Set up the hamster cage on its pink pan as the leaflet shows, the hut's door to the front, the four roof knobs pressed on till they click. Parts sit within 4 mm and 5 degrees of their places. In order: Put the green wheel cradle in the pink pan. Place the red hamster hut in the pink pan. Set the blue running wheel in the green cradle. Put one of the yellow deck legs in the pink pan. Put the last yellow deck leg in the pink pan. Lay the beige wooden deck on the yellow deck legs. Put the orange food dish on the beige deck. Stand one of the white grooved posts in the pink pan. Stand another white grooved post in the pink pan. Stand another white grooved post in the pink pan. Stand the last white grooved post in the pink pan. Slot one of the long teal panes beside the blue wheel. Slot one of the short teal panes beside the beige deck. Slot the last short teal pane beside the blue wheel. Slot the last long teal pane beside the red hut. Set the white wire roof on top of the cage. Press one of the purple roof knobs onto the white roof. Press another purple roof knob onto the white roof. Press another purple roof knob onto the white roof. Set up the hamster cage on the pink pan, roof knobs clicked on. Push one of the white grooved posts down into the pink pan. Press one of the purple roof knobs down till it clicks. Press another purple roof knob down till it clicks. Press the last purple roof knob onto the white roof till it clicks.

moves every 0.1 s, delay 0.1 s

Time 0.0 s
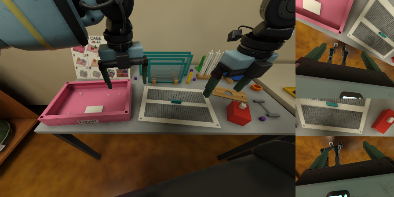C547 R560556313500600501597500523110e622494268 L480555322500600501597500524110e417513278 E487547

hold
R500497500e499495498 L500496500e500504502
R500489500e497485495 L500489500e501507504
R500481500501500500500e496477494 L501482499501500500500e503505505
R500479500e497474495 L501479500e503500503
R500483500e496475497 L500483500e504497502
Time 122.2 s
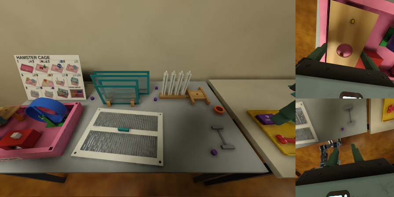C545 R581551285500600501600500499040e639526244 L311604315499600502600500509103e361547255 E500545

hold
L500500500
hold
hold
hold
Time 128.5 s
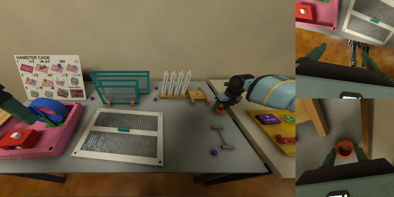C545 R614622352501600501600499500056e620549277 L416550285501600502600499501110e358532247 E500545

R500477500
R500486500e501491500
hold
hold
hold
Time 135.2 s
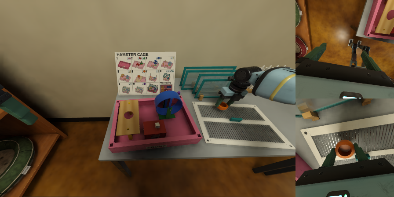C545 R614615352501600501600499500056e621545277 L416549285501600502600499501110e358532247 E500545

R500490500
R498478500
R495464499
R492456498
R485452497
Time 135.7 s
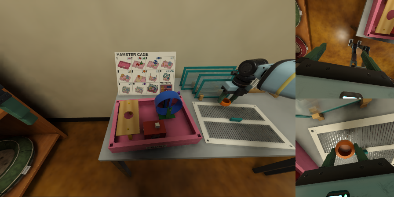C545 R612601352500600501600500500056e622540275 L415549285501600502600499501110e358532247 E500545

R478454496e498479501
R469459495500499500500e497479502
R461466493e495483502
R456475492499499500500
R452482491499498500500
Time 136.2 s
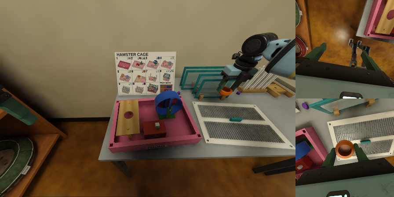C545 R593580349501600501600499501056e620530276 L416549285501600502600499501110e358532247 E500545

R449489491
R448494491e486492511
R448498490500499501500
R447499490
R447500490500499500500
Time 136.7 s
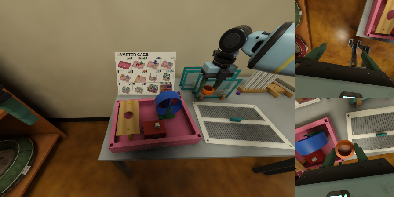C545 R565577344500600501600500503056e612527283 L415550285501600502600499501110e358532247 E500545

R448500491500498500500e476495516
R448500491e474495516
R447499491e471495516
R447499491500499501500e468494516
R448500491
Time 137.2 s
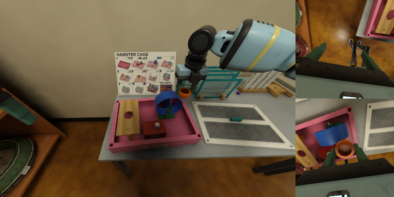C545 R536576339500600501600500505056e597524292 L416549285501600502600499501110e358532247 E500545

R448499491500499500500
R449500490500499500500
R448499490500499500500
R447499491500499501500e458497509
R447499491500498501500e455496507
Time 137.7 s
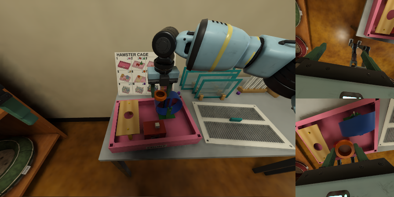C545 R507576334500600501600500507056e575524298 L416550285501600502600499501110e358532247 E500545

R448500491e456498504
R448504490500499500500e455503502
R451511491500499500500e456505500
R457523493
R468534495
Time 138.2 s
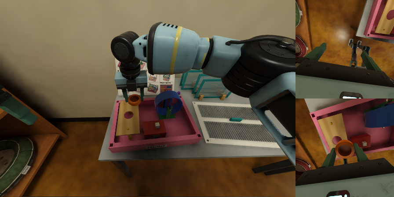C545 R480581329500600500600500509056e551526299 L416550285501600502600499501110e358532247 E500545

R481538497
R492533499
R497524500
R499516500
R500508500
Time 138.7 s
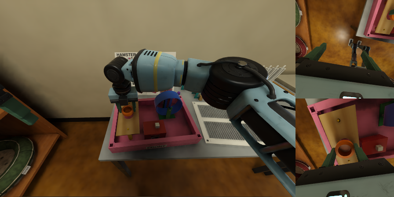C545 R474597328500600501600500509056e545535300 L415550285501600502600499501110e358532247 E500545

hold
R501500500
hold
hold
R500502500
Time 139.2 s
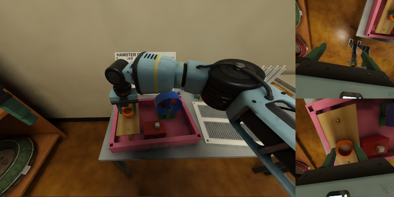C545 R474598328500600501600500509056e546536300 L416550285501600502600499501110e358532247 E500545

R500504500500499501500
R500505500
R500505500500500500500
R500505500
R499505500
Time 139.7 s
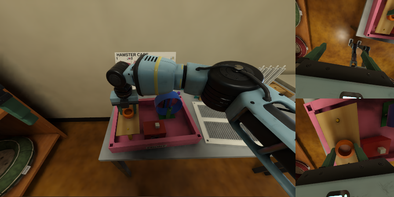C545 R474600328500600501599500510056e546537300 L415550285501600502600499501110e358532247 E500545

R500505500
R500505500
R500505500e499499500
R500504500
R500502500
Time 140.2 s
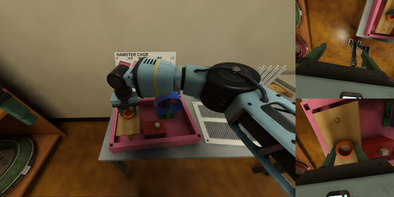C545 R474602328500600501599500510056e546537300 L415549285501600502600499501110e358532247 E500545

hold
hold
R500500500
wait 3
R500500500500500500521
hold
hold
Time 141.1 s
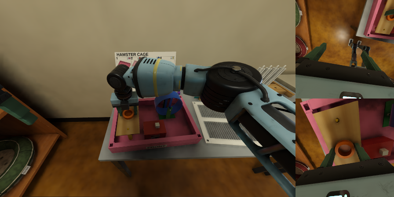C545 R474602328500600501599500510076e546537300 L416549285501600502600499501110e358532247 E500545

hold
R500498500
R500493500
R500484500
R500473500
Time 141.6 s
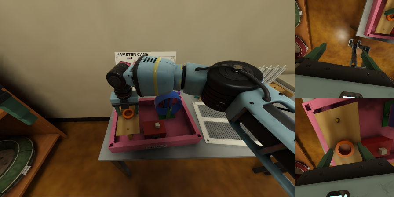C545 R474599328500600501599500510077e546536300 L416549285501600502600499501110e358532247 E500545

R500466499
R500462499
R500464500e500479497 Le500501500
R500472501 Le500497498
R500483500
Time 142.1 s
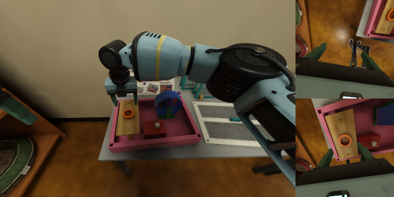C545 R474580328499600501599500510077e546526298 L416549285501600502600499501110e358531247 E500545

R500493500
R500498500
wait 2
R500501500
L500501500
R500501500e501497500 Le499497497
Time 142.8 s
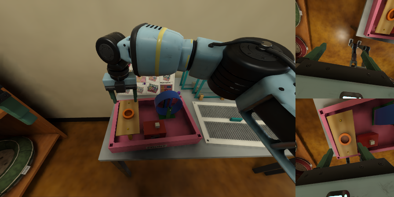C545 R474578328500600501599500510077e546525298 L415549285501600502600499501110e358531246 E500545

R500501500e500495499 Le499493496
Re500494499 Le498492495
Re500495499 L500502500e498492494
R499501500e500492498 Le498489493
Re499493498 Le498488494
